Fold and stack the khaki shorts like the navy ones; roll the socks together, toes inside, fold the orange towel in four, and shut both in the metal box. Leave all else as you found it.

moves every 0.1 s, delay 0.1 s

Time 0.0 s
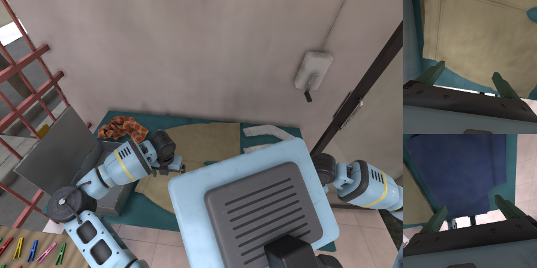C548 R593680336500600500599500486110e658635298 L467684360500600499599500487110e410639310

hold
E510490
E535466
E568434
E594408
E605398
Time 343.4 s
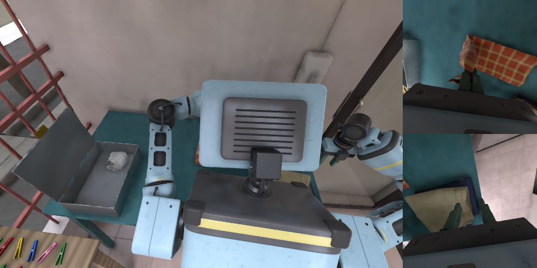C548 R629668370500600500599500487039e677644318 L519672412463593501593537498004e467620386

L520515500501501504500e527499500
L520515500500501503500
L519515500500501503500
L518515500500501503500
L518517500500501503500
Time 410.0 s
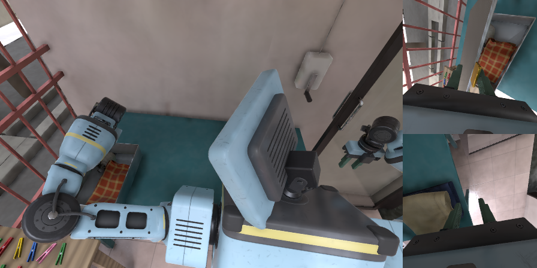C548 R650668367500600500599500487039e698643315 L402646369446584504584554494035e422609291

L507521484503500501500
L507524483503500501500
L508526484502500501500
L507528485502500501500
L506529486503500502500
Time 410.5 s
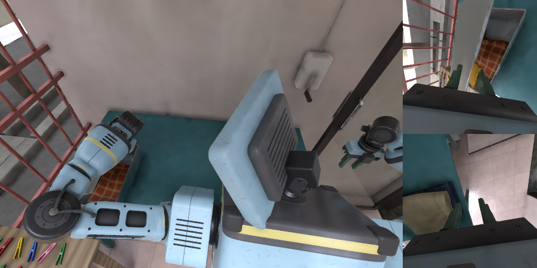C548 R650668367500600500599500487039e698643315 L411658369442581505581558494035e421610292

L505530488503500502500
L505530490503500501500
L504530492502500501500
L503528493502500501500
L502525495502500501500
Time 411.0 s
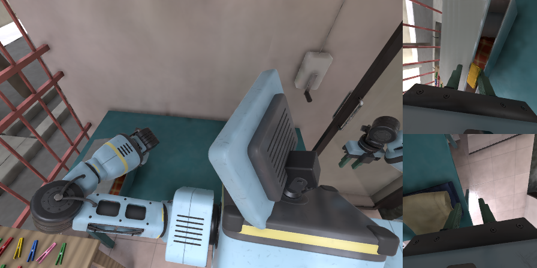C548 R650668367500600500599500487039e698643315 L418675368437577505577564494035e419612299

L501522497502500501500
L501518499
L500514499501500500500
L500512500501500500500
L500510500
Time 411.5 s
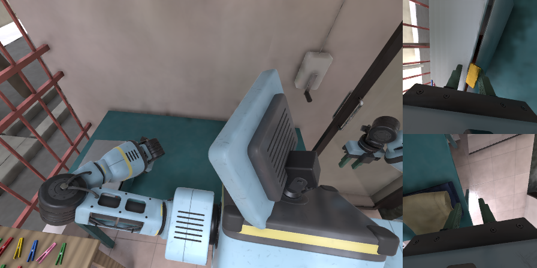C548 R650668367500600500599500487039e698643315 L420686368434575505575566494036e417616305

L500508501501500500497
L500507501
L500506500499500500496
L500506500498500500508
hold
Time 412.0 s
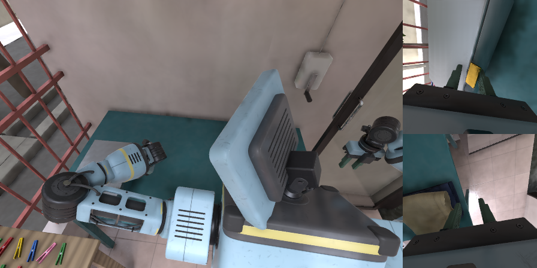C548 R650668367500600500599500487039e698643315 L420688368431572506572569494036e416618308

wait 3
L500504500
L500502499
L502497495
L504491491
L505485488
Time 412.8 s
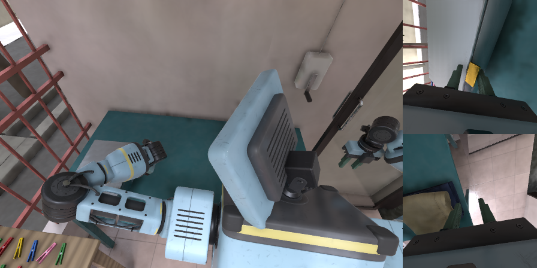C548 R650668367500600500599500487039e698643315 L421687368433574505573568494034e416618308

L506483487499500499507
L507483488496500498500
L507484489493500497513
L508483489491500496500e494495495
L509482488490500495507e495489492
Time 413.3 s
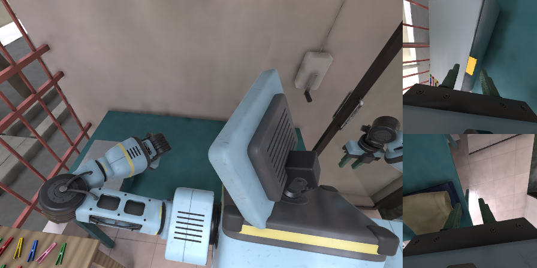C548 R650668367500600500599500487039e698643315 L429678368439579505579561494048e416618306

L510480487489500495500e497492494
L511479486488500495510e498497497
L514479484487500495500e502491496
L518477482487500495509e506488497
L521476480488500494500e510492501
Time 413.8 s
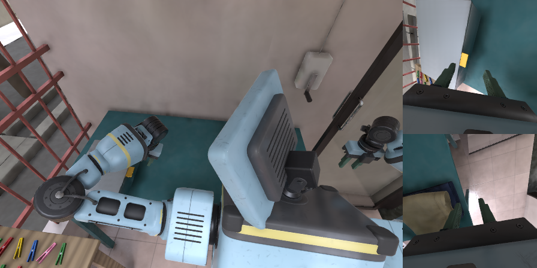C548 R650668367500600500599500487039e698643315 L439667370460591503591540493071e418613304

L523476479488500494509
L523478478488500495500
L522479479488500495507
L521479481489500495500
L518481483491500496500
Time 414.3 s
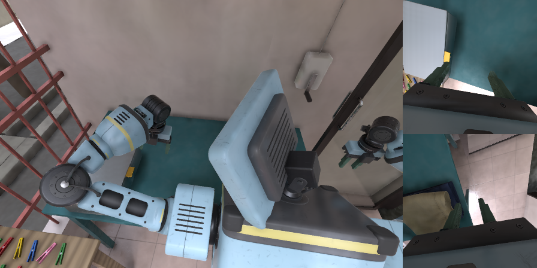C548 R650668367500600500599500487039e698643315 L455654375483599501598517492090e421609310

L511489490494500497500
hold
hold
hold
E498500
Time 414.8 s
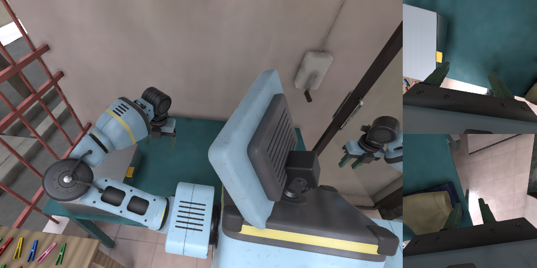C548 R650668367500600500599500487039e698643315 L460650377491600501599509492090e423606313

E484500
L500500500 E458500
E425500
E394500
E369500
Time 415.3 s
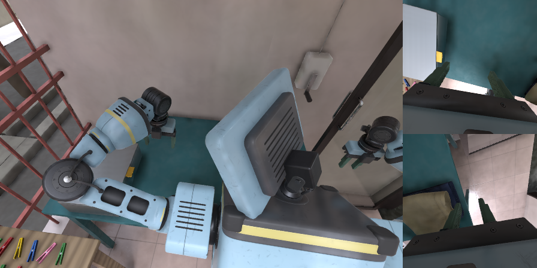C548 R650668367500600500599500487039e698643315 L460650377491600501599509492090e423606313

E356500
E353500
E363500
E383500
E413500
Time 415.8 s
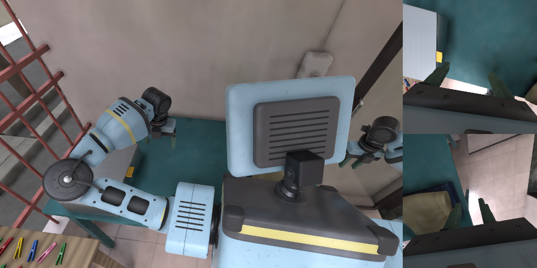C548 R650668367500600500599500487039e698643315 L460650377491600501599509492090e423606313

E448500
hold
hold
hold
hold
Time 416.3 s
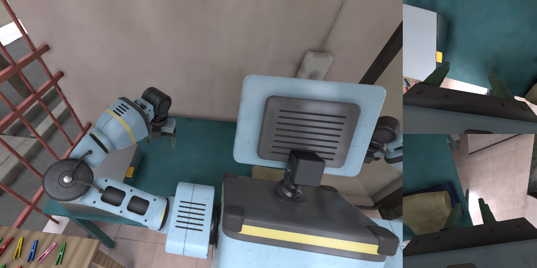C548 R650668367500600500599500487039e698643315 L460650377491600501599509492090e423606313

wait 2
E500502
E495519
E485548
E475582
E467606
E465612
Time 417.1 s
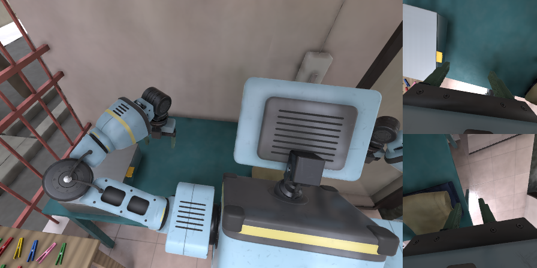C548 R650668367500600500599500487039e698643315 L460650377491600501599509492090e423606313

E470598
E479567
hold
hold
hold
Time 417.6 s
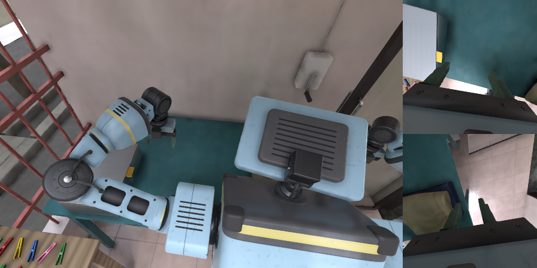C548 R650668367500600500599500487039e698643315 L460650377491600501599509492090e423606313

hold
hold
hold
hold
hold
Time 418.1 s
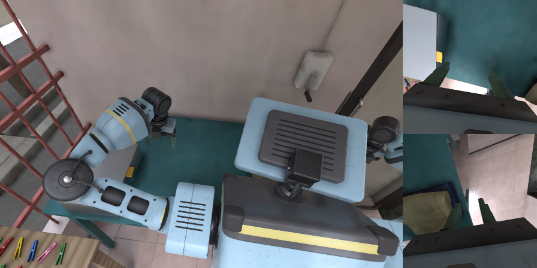C548 R650668367500600500599500487039e698643315 L460650377491600501599509492090e423606313

hold
hold
hold
hold
hold
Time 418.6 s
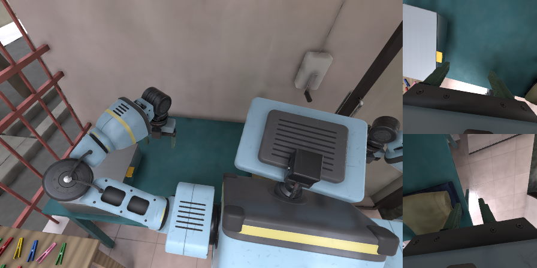C548 R650668367500600500599500487039e698643315 L460650377491600501599509492090e423606313

done
